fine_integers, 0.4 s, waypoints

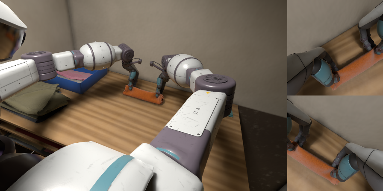R 912 -62 55, -36 6 -93, 93 10 -35, 7, tips 22 39 154, 29 67 154, 6 66 155. L 904 120 56, -35 -8 -93, -94 2 35, 8, tips 22 -38 154, 29 -67 154, 5 -65 154. Base. Camera 19 -249 683, 77 24 -58, 36 -93 9
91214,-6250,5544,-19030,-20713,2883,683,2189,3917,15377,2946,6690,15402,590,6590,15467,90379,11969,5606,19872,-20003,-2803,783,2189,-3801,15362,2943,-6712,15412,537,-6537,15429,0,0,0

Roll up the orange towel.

93179,-6227,4692,-18618,-19679,3898,0,2293,5414,14971,2932,5951,15179,637,6268,15252,92166,12025,4809,19368,-18871,-3802,42,2243,-5237,14972,2913,-6135,15184,565,-6149,15235,0,-13,-3
